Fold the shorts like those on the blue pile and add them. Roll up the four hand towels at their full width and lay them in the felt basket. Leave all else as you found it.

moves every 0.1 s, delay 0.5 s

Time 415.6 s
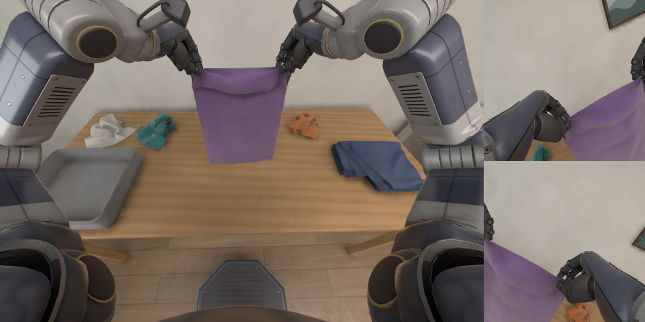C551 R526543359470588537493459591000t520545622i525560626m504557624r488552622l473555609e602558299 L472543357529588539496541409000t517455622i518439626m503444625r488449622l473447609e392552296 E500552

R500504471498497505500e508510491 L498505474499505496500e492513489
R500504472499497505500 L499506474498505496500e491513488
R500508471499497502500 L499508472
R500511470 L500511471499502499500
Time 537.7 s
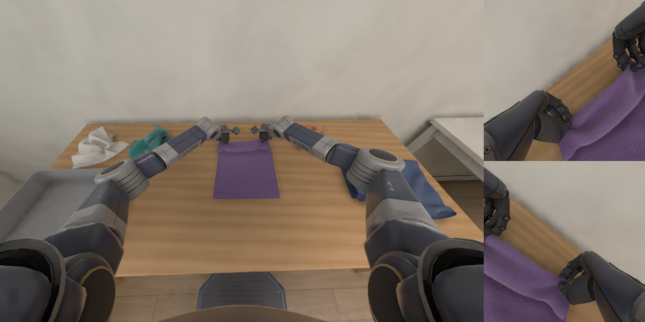C551 R526646400490599510488489599000t516546621i521559626m504557625r487550622l472552610e581582308 L479646398509599510490510401000t520454621i524440626m504444625r487448622l472447610e421591307 E500552

R500496485511501501500 L500496484511499499500
R500498484510501501500r500499500 L501498484510499499500i496522490r500501500
R500500484508500501500t503528484e504522479 L500500484508499499500i495518492
R501501484508500501500e502520479 L500501484508500499500
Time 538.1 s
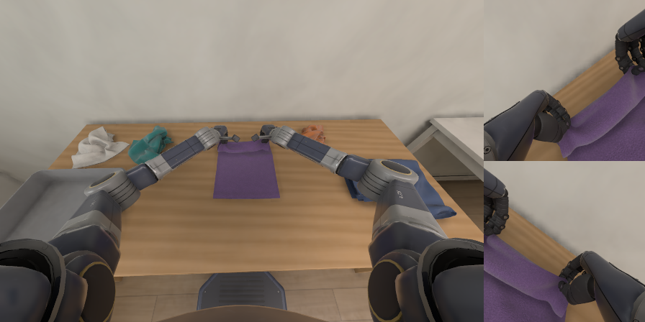C551 R526643396488596525489474596000t516546621i521559626m504557626r487550622l472552610e589586302 L479642394511596526491527404000t519452621i521440626m504445625r487449622l472447610e415596301 E500552

R501502484508501501500 L500502484508500499500
R500503484506501501500 L500503484506499499500m500510495l500501500
R500504484505500501500 L500504485505499500500i491515493
R500504485504500500500m500487493 L500505485504500500500i491515493e502512482
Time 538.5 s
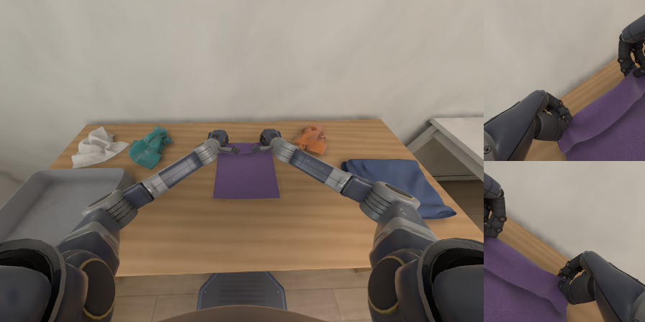C551 R526642390487591540492459591000t517545621i525558626m505557626r487550622l472551610e592598293 L479641388512591540494541409000t520449620i523445625m504445625r487450622l472448610e412606291 E500552

R500504486504500500500 L500505486503500499500t501480488e502511483
R501505488 L499505488i494517492e502509486
R500505489m500487494 L499506489501499500500e502506489
R500505490 L500506489i495518491
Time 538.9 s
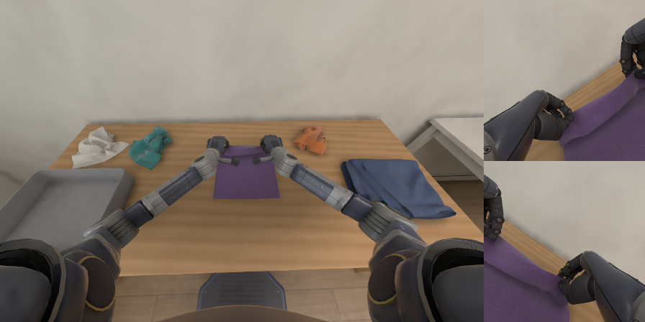C551 R526643384486586549493449586000t517546621i525558627m505557626r487549622l472551610e593608282 L479642382513586550495551414000t519447619i528448624m503445625r487450622l472448610e412614281 E500552

R501504492 L500505491i499523489
R501502495i494476489m502488494l500499500 L499502495
hold
Li497521490
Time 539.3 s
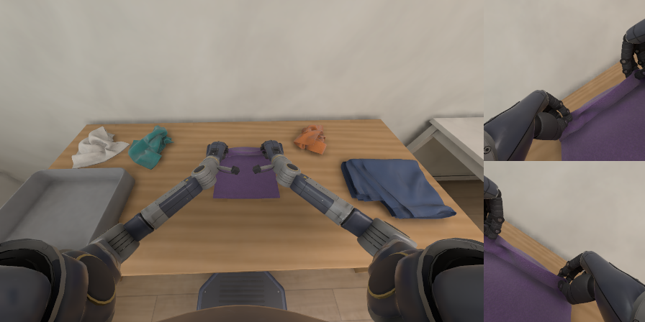C551 R526645379485583553493445584000t517546621i525558627m504557626r487549622l472551610e592614274 L479644377514584553495554416000t516446619i522444626m502446625r487450622l472449610e413619273 E500552

hold
Li497521490
hold
L499500499500500500500
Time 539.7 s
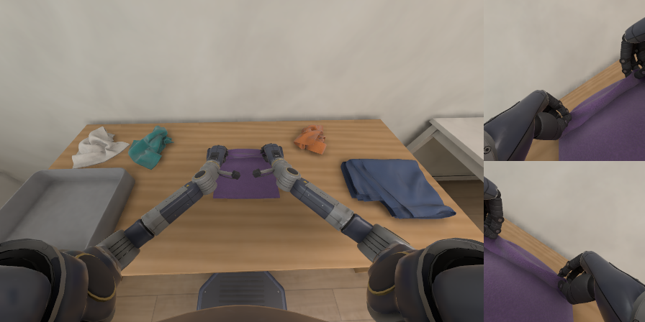C551 R526646376485583553493445584000t517546621i525558627m503556626r487549622l472551610e591616271 L479646374513583554496555416000t517446619i523444626m502445625r487450622l472449610e414621269 E500552

hold
R500498500t502526485 L499498500t503481488
R500495501t501516492i496483493m500493496r500503500l500503500 L499495504t501491495i499515494m503506497r500497500l500497500
R500493500t499498500i497496497m500501498r500508500l500508500 L500493506t499510503i500503498m502499500r500492500l500494500
R500493498499500500500t498486503i498503499m500506499r500513501l500511500 L500493502499500500500t498522505i500495499m502493500r501491500l500487500
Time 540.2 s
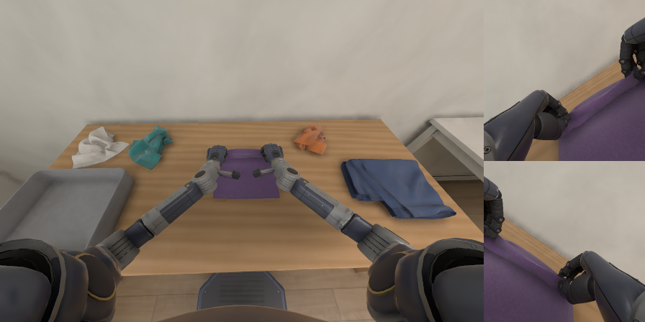C551 R526646376485583553493446584000t517546621i525558627m504556626r487549622l472551610e591616271 L479646374513583553495554416000t516446619i521443626m502446625r487450622l472449610e414621269 E500552

R500494497498500500500i496502499m501504500r500508500l500508500 L500494497498500500500i499497499m501494500r500492500l500494500
R500492496497500500500t498481503i497506499m501508500r500509500l501508500 L500493495497500500500t496530506i499492500m502488500r500491500l500493500
R499490495495500500500t499490501m500505500l500507500 L501490495496501501500t496522503i499494500l500494500
R500486496494500499500t500493500i500507500m500507500r500508500l501508500e512479519 L501485497494501501500t499513501i499491500m501489500r500491500l501492500
R499483498493499499500l500506500 L500483499493501501500t500502500i498493499m501491500l500492500
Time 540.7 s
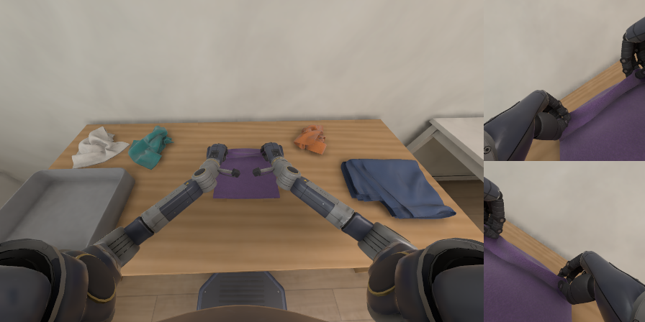C551 R526645377485583553493446584000t517546621i524559627m503557626r487552621l472553610e592615272 L479645376513584553495554416000t518447619i522443626m503445625r487448622l472446610e414620271 E500552

R500485501492499499500t500496500i501505500m500506500r500507500l500507500 L499485501491501501500t501499499i498492499m501490500r500493500l500492500
R501488503490499498500i500504500m500504500 L498487503490501501500
R502488504490499498500 L498489504490501501500
R502490506490499498500t500498500i500502500m500502500r500502500l500502499 L498491506490501501500t500501500m501497500r500498500e496476524
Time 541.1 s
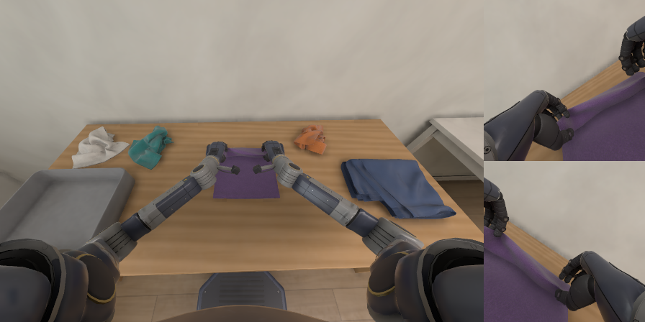C551 R526642375486586549493450586022t515527625i520564625m504565625r487563622l473564610e594611275 L479642374513586549495550414025t514475625i522434626m504435625r487437622l472437610e412618274 E500552

R501496511488499499500m500501500 L498496511488501501500i499502500m501498501r500499500
R500501515487499499500 L498500516487501502500i499503500m501499501
R500503517486499498500l500501500 L499503518487501502500i499504500m501500501
R499501515488499498500e487477523 L500502515489501501500i499505500m501501501
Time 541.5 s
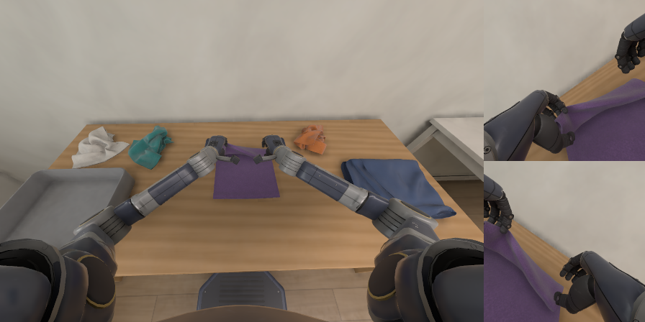C551 R526636375487592537491461592032t515523624i521570625m504571625r487571622l473573610e599600284 L479635374512592537493538408038t515477624i521424625m504425625r487429622l472427610e408610283 E500552

R499499508494499499500e492486513 L500500507494500500500m500501501
Li498505500m500501501
L500498498
Li499504500
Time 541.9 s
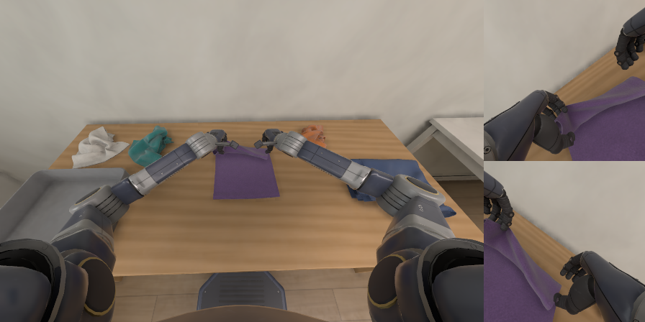C551 R527634379489597520489478597035t515522624i521572625m504572625r487573622l473574609e598589294 L478634379510597520491521403040t515478624i521423625m504424625r487427622l472426610e408600294 E500552

hold
hold
R500500499 Li499504499
hold
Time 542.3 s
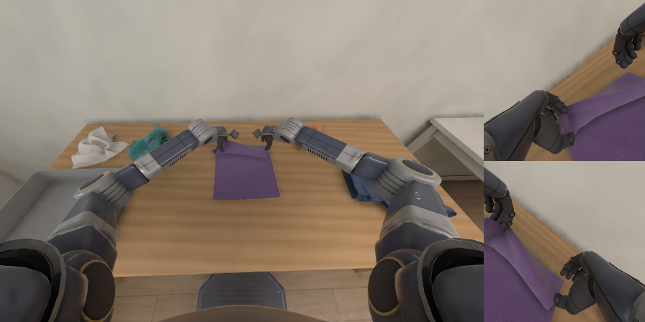C551 R527635383490599509487490599036t515522624i521572625m504572625r487573622l473575609e595582300 L478635382509599509490510401037t515478624i521426625m504427625r487427622l472426610e411595299 E500552

Rr500499500l500499500 Lt500499500i500503499m501500500r500501500
R499500499499500500500 L500502495503500500500
R499501499498500500500 L501504490507500499500i500502500
R499501499498500500500 L501505488509499499500
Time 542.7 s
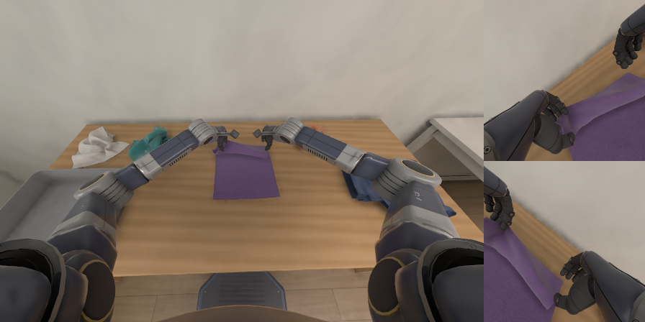C551 R527635383490599509487489599036t515522624i521572625m504572625r487573622l473575609e595582300 L478635383509599510490511401036t515478624i521427626m504428625r487427622l472426610e411595299 E500552

R498501499498500500500t500501500i500499500m500499500 L502505488509499499500t500499500i499502500m500500501r500501500l500501499
R499503499497500500500 L502507488508499499500t501496500m500501500r500506500l500506499e497515485
R500506499496499499500 L502508487508499499500t500499500i500501500r500501500l500501500e498515484
R499507499496499499500 L502508487508499499500i500501500
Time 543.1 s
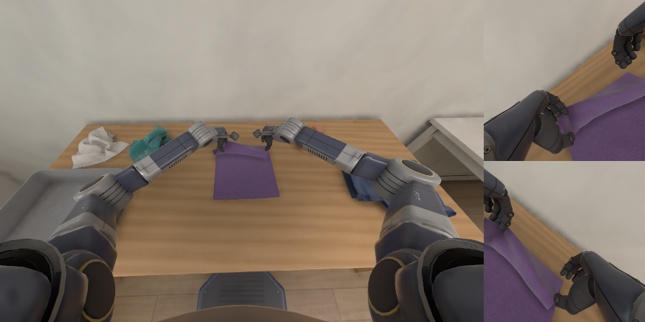C551 R527636383490599508487491599036t515522624i521572625m504572625r487572622l472574609e595582300 L478636381510599513490514401034t515478624i521429625m504429625r487428622l472426610e410596298 E500552

R499507499496500499500 L502508487508500499500t500501500r500499500l500499500
R500507498496500499500 L502509488507500499500i499502500
R500506498496499500500 L502508489506499499500t500499500
R500506499496500500500 L501509490506499500500
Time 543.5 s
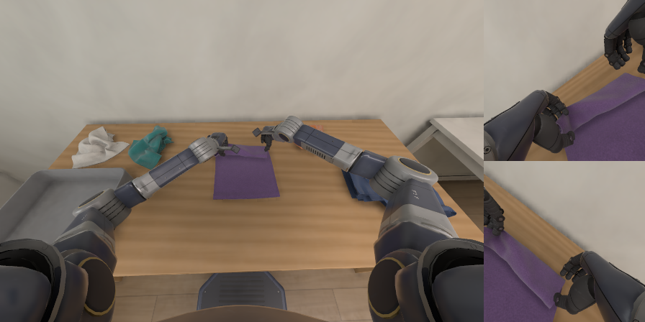C551 R527637383490599504487495599034t515522624i521571625m504572625r487572622l472574609e594582301 L479638377511596526492527404031t515476624i521429625m504430625r487431622l472429609e409603291 E500552

R500507499495500499500 L502509490506500500500
R500506499495499499500 L501509489504500500500
R500504500496499500500 L501509489503500499500i500502499
R500502500498500500500 L501506493
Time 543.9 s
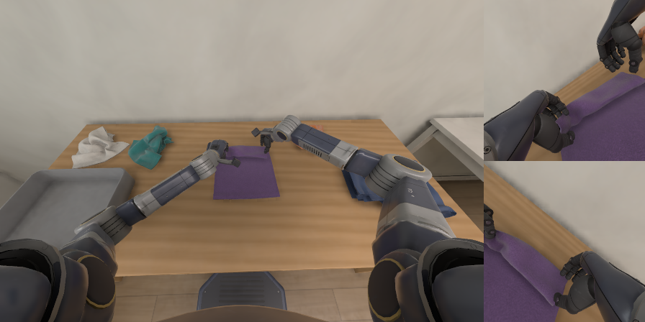C551 R526640383492600497486501599034t515522624i521571625m504571625r487572622l472574609e592582303 L480642372512592537493538408032t515476624i521430626m504430625r487430622l472429609e409611282 E500552

hold
hold
Li499502500
hold
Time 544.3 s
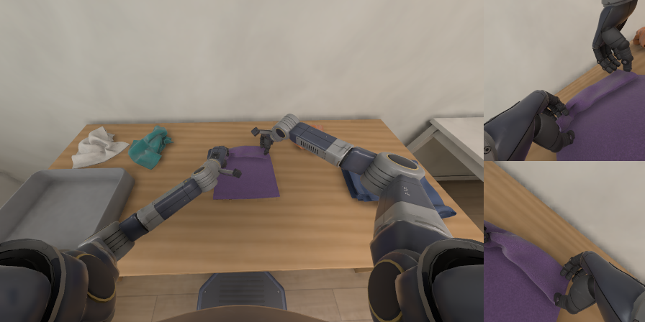C551 R526643382492599490485509599034t515522624i521571625m504571625r487572622l472574609e589582304 L481646368512589543494544411030t515475624i521430626m504431625r487431622l472429609e411617273 E500552

L500500499
Lm501499501
R500498498
hold
Lm500499501
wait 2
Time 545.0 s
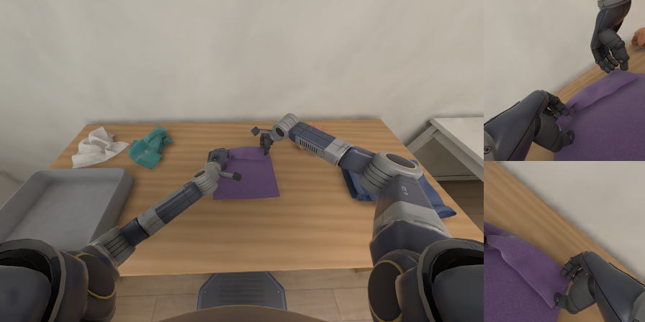C551 R526644383492599489486510598034t515522624i521571625m504571625r487572622l472574609e588582305 L481647368513589544494545411030t515476624i521431625m504431625r487431622l472429609e412619271 E500552

R498503499 Lm500498500
R497506498
R496508498e495500503
R496508498e495500503
R498508498 Li499502499
R500508498
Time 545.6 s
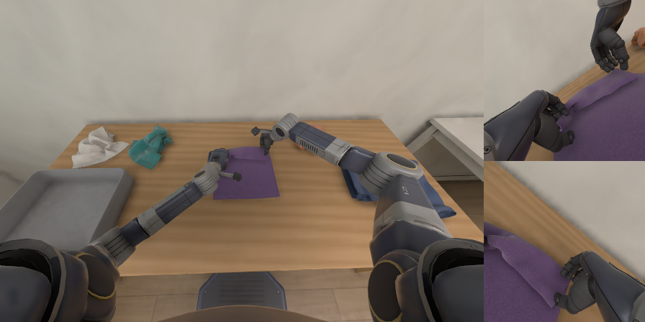C551 R526644382492599489486510598034t515522624i521571625m504571625r487572622l472574609e589582305 L481647368513589544494545411030t515476624i521431625m504431626r487431622l472429609e412619271 E500552

R500505499
hold
Lm501497501
hold
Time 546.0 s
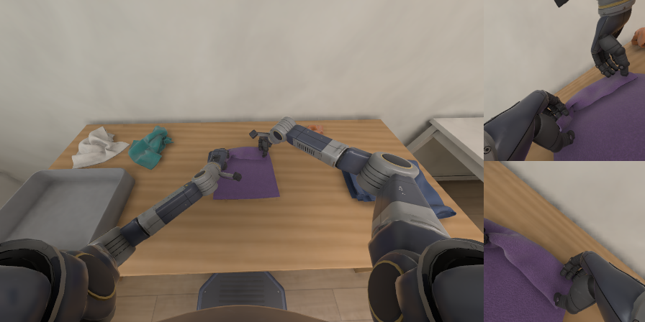C551 R525648382493599489486510598034t515522624i521571625m504571625r487572622l472574609e587583305 L481648368513589544494545411030t515476624i521431625m504431625r487431622l472429609e412619271 E500552

R500501498r501500500 L499499499t500503500i499499500m501494500r500496500l501496500
L494499499m501494500e495497501
L489499499i499499500m501494500r500497500e492496499
Ri500501501 L488499499m501495501l500499500e492497497
Rm499501501 L487499499t500504500i499498500m501493501r500497500l500497500e493497496
L487499499e493496497
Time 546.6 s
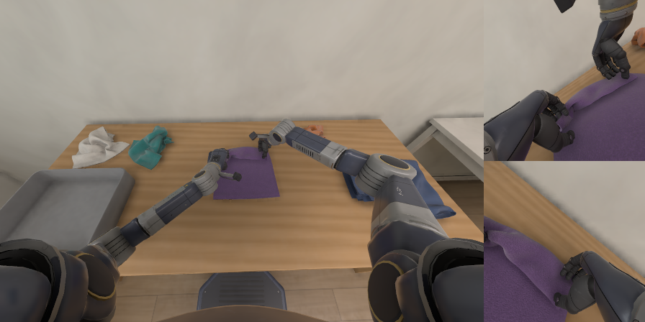C551 R525649382492599489486509599033t515522624i521571625m504571625r487572622l472574609e587584305 L481648368513589544494545411030t515476624i521430625m504431625r487431622l472429609e412619271 E500552

L489498499t500503500i499499500m501494500
Ri500501500r499500500 L489498499499500501500
L488498499
L487499500i499503499m500499500
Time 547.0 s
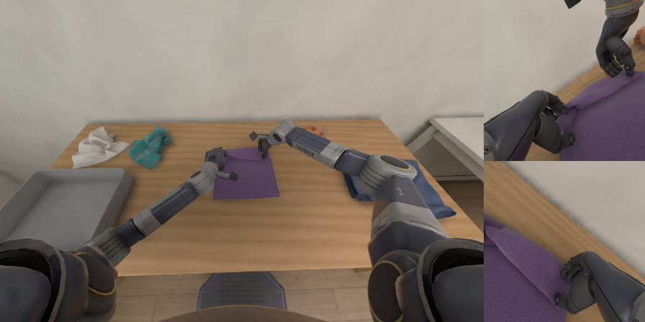C551 R525649382492599489486509599034t515522624i521571625m504571625r488572622l472574609e587584305 L477647368513589544494545411037t515478624i521427625m504427625r487427622l473425609e409618270 E500552

Rm500501501 L487498500499499500500t500502500i499501499m500498500r500498500l500498500
L487495500498500500500m500499500
Ri500501499m501501500 L486492500498500500500
Rm501501500 L485490500498500500500m500501500
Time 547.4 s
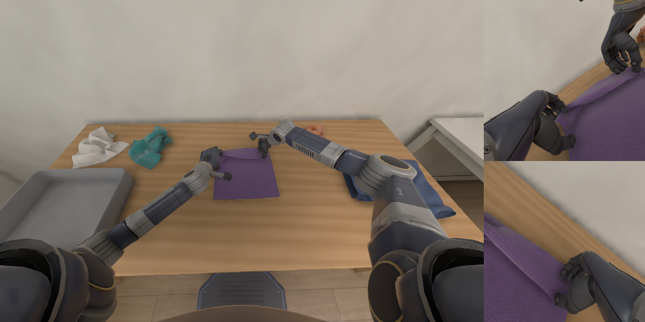C551 R525649382492599489486509599034t515522624i521571626m503571625r488572622l472574609e587584305 L472647368513589544493545411045t515482624i521423626m504422625r487424622l473422609e406617268 E500552

L485491500i498501500
L489494501499499500500m500503500
Ri499501500 L495497500i497501500
Lm501503499
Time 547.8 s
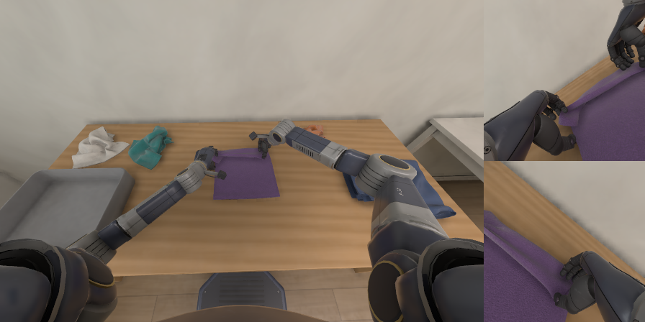C551 R524649382492599489485509598034t515522624i521571626m503571626r487572622l472574609e587584305 L467646368513590542493543410047t515483624i521423625m504420625r487423622l473421609e402614267 E500552

Ri499501501m499501501 Li498501500m501503499
Ri500500501 Lm501503499
hold
Lm501503499
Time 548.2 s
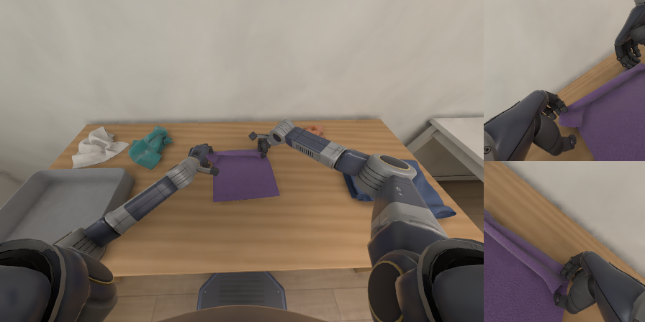C551 R524649382492599489485509598034t515522624i521572625m505571625r487572622l472574609e587584305 L462643368513591540493541409048t515483624i522422625m504419626r487422622l473420609e397610268 E500552

Rm499500500
R502502499 L502499500i499499500
L506498501m501503499e502498509
R502503499 L508497502e503498510
R502503499m500501500 L508496502t500502500i499496500m500501500r500498500l500498500e505500509
R504503499 L511496502499500501500i499495500e506500512
R507503498 L513496503498500501500
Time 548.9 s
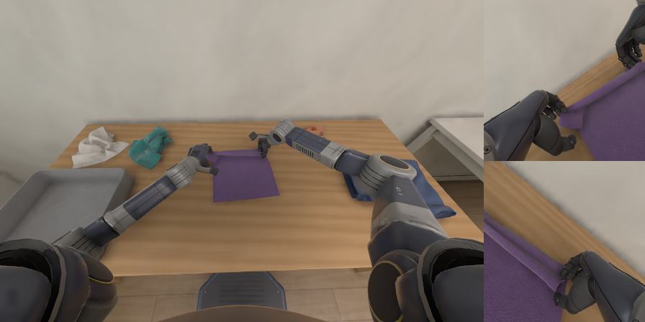C551 R524649382492599489485510598034t515522624i521571626m504572626r487572622l472574609e587584305 L462643368513591540493541409046t515483624i521424625m504422625r487422622l473420609e397610268 E500552

R508502498 L514495504497500500500i499495500l500499500
R509502498m500501500 L514495505497500500500
R509502498 L514495505497500500500
R509502498 L513495504497500500500t500503500i500495500m501499499r500498500l500498500
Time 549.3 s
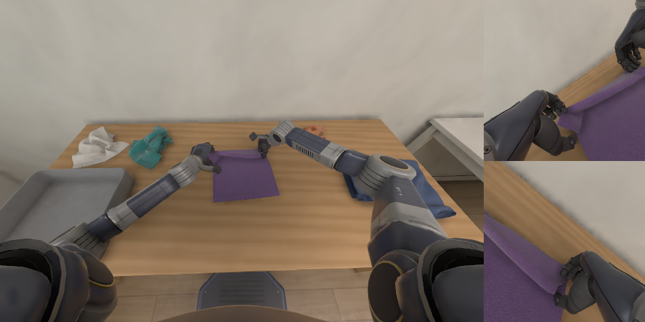C551 R525650382492599489485509598034t515522624i521571625m503571625r487572622l472574609e587584305 L465642369513591540494541409046t515484624i521424625m504422625r487422622l473420609e398609271 E500552

R508502498 L512495504497501501500i500494500m501498499r500497500l500497500
R507502498 L511495504497501501500
R507502498 L510496504497500500500i500496501m501499500l500499500
R507502498m501501501 L510496504498500500500
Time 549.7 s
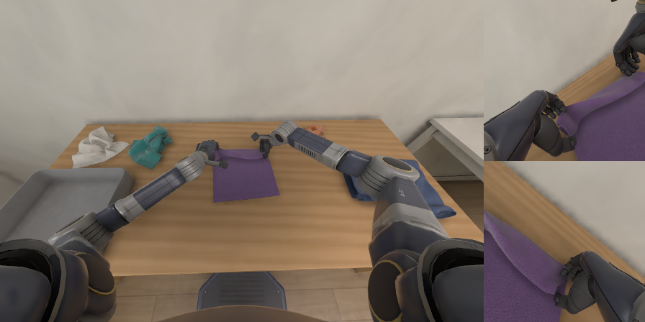C551 R527649382492599490485509598034t515522624i521571625m504571625r487572622l472574609e589585304 L470640371512593536493537407049t515485624i520421625m504421625r487421622l473418609e401608278 E500552

R507502498 L510495504498500500500m501501500e506491515
R507502498 L511495504497500500500i500499500
L507497502i500501500
Ri500501500 L503499500m500502500
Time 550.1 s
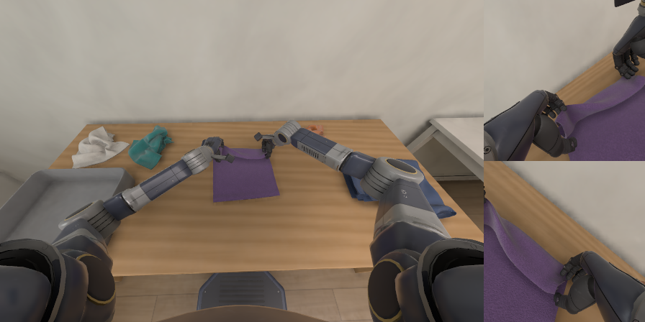C551 R529649382492599490485509599034t515522624i521571625m504571625r487572622l472574609e590585303 L475638373511594531492532406056t514488624i520417625m504418625r487418622l473416609e404605285 E500552

Rm499502501 Li500501499m500502500
Li500501499m500502500
Li500501499
R502503498 L500499498t501506500i500495500m500495500r500494500l501497500
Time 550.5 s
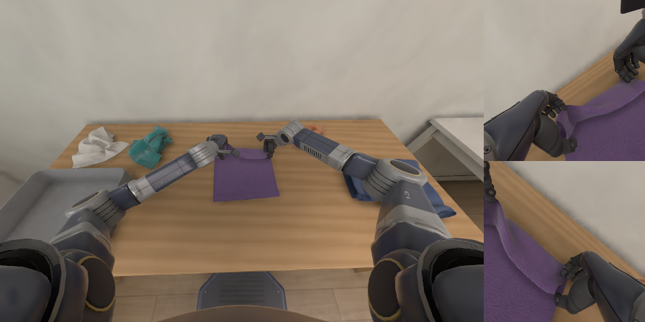C551 R532649381492599490485509599034t515522624i521571625m505571625r487572622l472574609e592585302 L480636375512596527492528404057t514488624i521415626m504417625r487418622l472415609e406602291 E500552

L498500494499500501500i499494500m500493500
L497500491i499494500m500492500
L497500490498501500500t500502500i499496500m500495500
L497501490
L497500490499500500500i499500500
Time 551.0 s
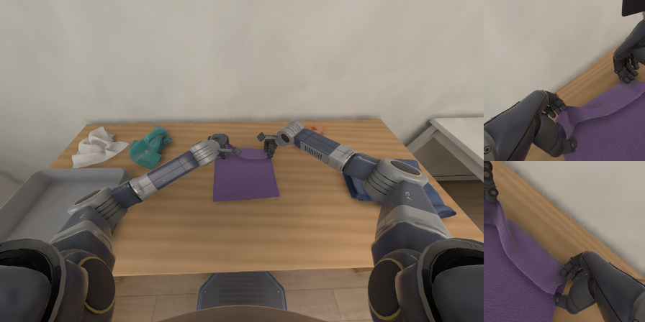C551 R532649381492599490485509599034t515522624i521572625m504572625r487572622l472574609e592585302 L481636375512596527492528404055t514488624i521417625m504419625r487418622l472415609e407601292 E500552

Ri499500500m499501501 L497501490498500500500t500506500i500495500m500493500r500494500l499493498
L497502490m500492500
L498504490498500501500i500495500m500492499
L498504490
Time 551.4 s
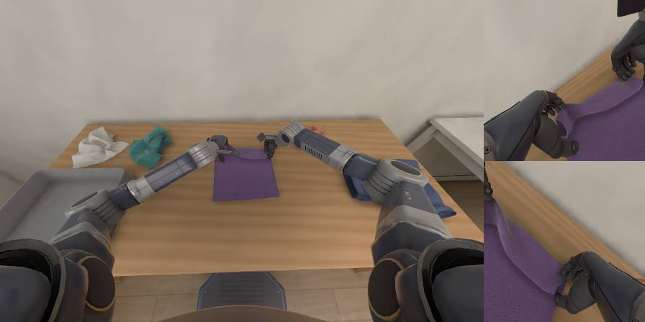C551 R532649381492599490485509599034t515522624i521572625m504572625r487572622l472574609e592585302 L480636373511596526492527404067t515493624i521411625m504412625r487412622l473412609e406602290 E500552

Rm500501500 L498504490499500500500l500499500
L498504490498500500500i500501500m501500500e496500496
L499504490t500506500i500496500m501495500r500494500l500495498e496498497
L498504492498500500500i500495500m501494500e497500497
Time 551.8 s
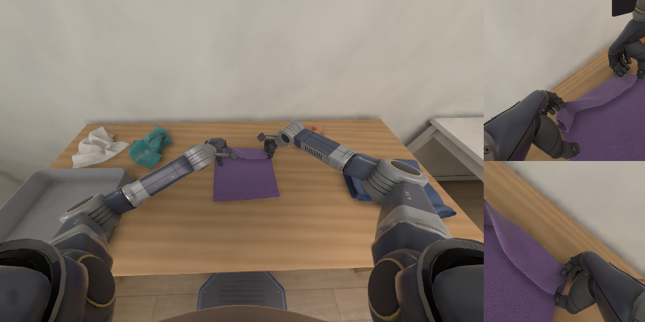C551 R532649381492599490485509599034t515522624i521572625m504571626r487572622l472574609e592585302 L478637368511597523491524403077t515498624i521405625m504406625r487408622l473407608e404603287 E500552

L499505492498500500500
Ri500500501m501501501 L499505492498500500500m500498501
L499505493497500501500i499500500
L499505493497501501500i499501500m500501501
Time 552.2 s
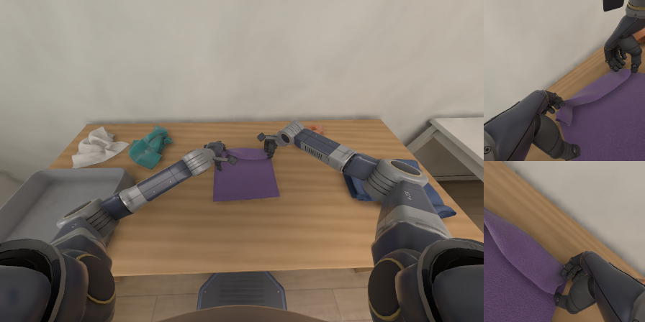C551 R532649381492599490485509599034t515522624i521572625m504571625r487572622l472574609e592585302 L477639364511597521491522403082t515500624i521403625m504402624r487406622l472405607e403604285 E500552

L499505493498501500500t500506499i499495499m500495500r500494500l500496498
Rm500501500 L499506493497500500500
L499507493497500500500i500495498l500496498
Ri500500499 L500507493497500501500i500498499
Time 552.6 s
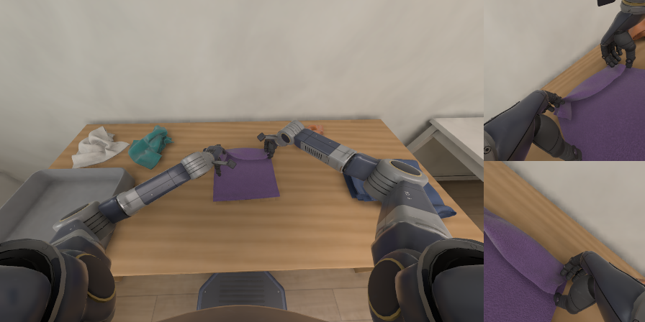C551 R532649381492599490485509599034t515522624i521571625m504571625r487572622l472574609e592585302 L476641360511598518491519402094t515506624i521398625m504397625r487400622l472401605e402605283 E500552

Rm499501500 L500506494497500501500
L500503496m500501500
R501502498 Li500502500
Li500504501m500502500
